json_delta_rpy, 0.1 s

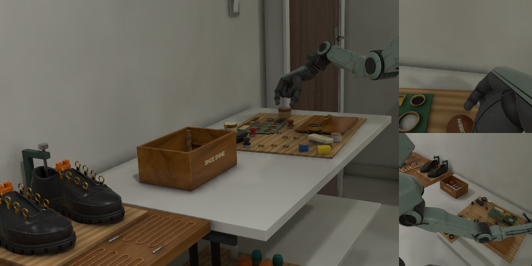R 723 -427 69, 17 43 -88, 93 -37 0, 33, tips 19 20 149, 20 92 150, 7 52 89, -13 48 80. Base. Camera 85 1625 481, 44 -87 -24, -90 -44 -5

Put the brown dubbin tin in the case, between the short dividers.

{"arm": {"position": {"x": -0.1, "y": -0.1, "z": -5.6}, "grip": 0.36}}
